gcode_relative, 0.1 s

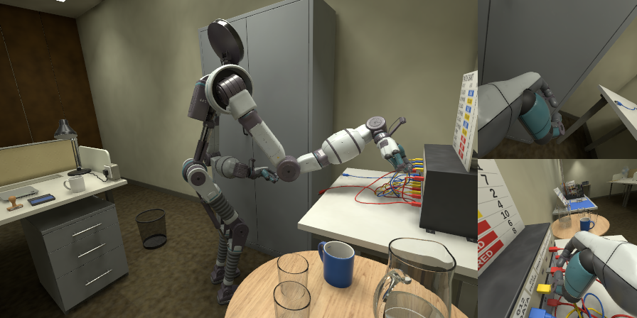R 611 -721 929, 30 -59 -75, -90 -44 -1, 1, tips 24 43 133, 27 72 136, 9 55 78. L 345 -118 756, 68 -54 -49, -61 -79 1, 5, tips 24 -40 133, 26 -77 135, 8 -54 93. Base. Camera -305 -1346 1251, 30 92 -24, 94 -33 -7

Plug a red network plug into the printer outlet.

T1 G91 G1 X1.6 Y-2.2 Z0.1 A1.6 B0.9 C0.7 S0.0
